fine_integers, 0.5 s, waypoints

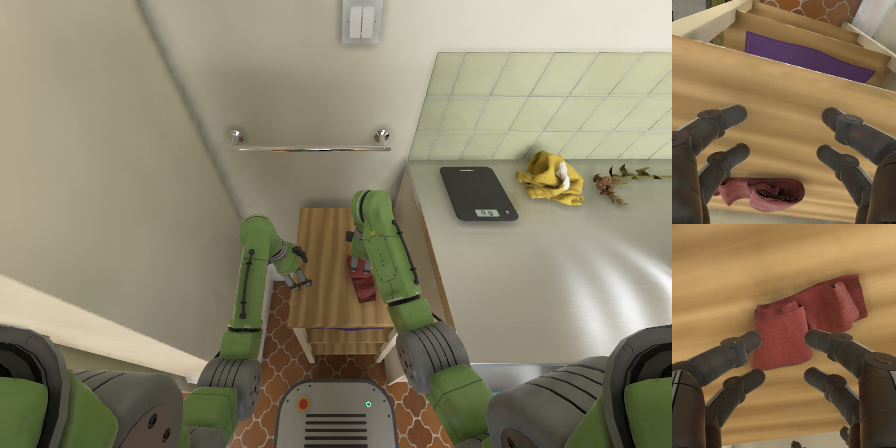R 486 -77 164, 3 1 -100, -98 19 -2, 34, tips 19 -25 147, 18 25 146, -18 25 146, -18 -25 147. L 465 108 123, 7 -30 -95, 97 24 0, 60, tips 18 38 147, 18 -38 146, -18 -38 147, -18 38 147. Base. Head 0 53. Camera 107 0 847, 60 0 -80, 0 -100 0
48580,-7726,16386,-19836,24052,-164,3356,1856,-2496,14666,1842,2460,14649,-1842,2506,14642,-1842,-2501,14656,46490,10794,12343,17767,22724,-2791,5972,1816,3781,14674,1842,-3791,14647,-1842,-3792,14655,-1842,3767,14677,0,0,0,3,9214

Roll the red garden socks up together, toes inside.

51132,-7979,15373,-18344,26064,1099,3370,1856,-2496,14671,1842,2481,14656,-1842,2534,14649,-1842,-2529,14664,46476,10789,12349,17768,22720,-2801,5964,1817,3799,14675,1842,-3774,14715,-1842,-3798,14693,-1842,3800,14680,3,-1,-1,7,9215
